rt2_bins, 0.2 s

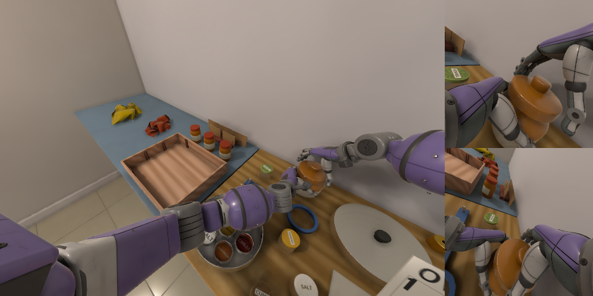R 634 -165 899, -1 -4 -100, 78 63 -3, 96, tips 15 -21 118, 21 115 119, 4 115 120, -13 115 117. L 631 -163 839, 39 -78 -49, -90 -44 -1, 96, tips 15 13 122, 21 -111 121, 4 -108 125, -12 -106 122. Base. Head 20 40. Camera 164 29 1330, 72 26 -64, 34 -94 0

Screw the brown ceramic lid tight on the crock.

0 128 127 128 128 129 167 0 128 130 129 128 126 129 128 125 130 128 126 129 128 128 128 128 128 128 10 128 128 128 128 128 128 128 128 128 128 128 128 128 128 128 128 128
